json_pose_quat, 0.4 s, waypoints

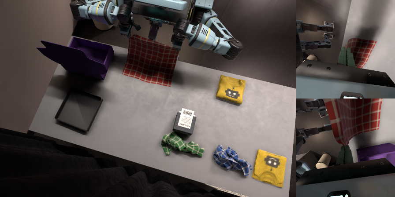R 333 -161 990, 0 0 -100, 100 1 0, 2. L 333 161 978, -1 0 -100, 100 1 -1, 2. Base. Camera 1040 232 2142, -28 -12 -95, -29 96 -4
{"right": {"position": [0.333, -0.161, 0.990], "rotation": [0.000, 0.705, 0.709, -0.001], "gripper": 0.002}, "left": {"position": [0.333, 0.161, 0.978], "rotation": [0.003, -0.704, -0.710, 0.004], "gripper": 0.002}, "base": [0.000, 0.000, 0.000]}

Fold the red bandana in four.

{"right": {"position": [0.354, -0.161, 0.964], "rotation": [-0.009, 0.706, 0.708, -0.021], "gripper": 0.006}, "left": {"position": [0.353, 0.162, 0.952], "rotation": [0.022, -0.704, -0.710, 0.018], "gripper": 0.005}}
